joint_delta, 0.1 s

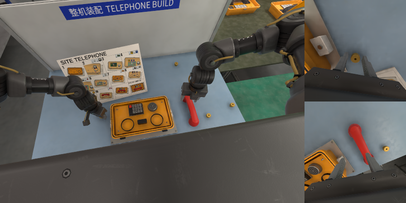R joints 83 38 -116 118 -65 -19 2, 400 -260 933, 0 0 -100, -26 -96 -1, 62. L joints 74 29 -123 97 -50 -19 -54, 430 242 824, 0 0 -100, 49 87 0, 42. Torso joints 885. Base. Camera 112 -11 1560, 44 -8 -89, -17 -99 0

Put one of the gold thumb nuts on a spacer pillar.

L499500501499499500504473 B500500500
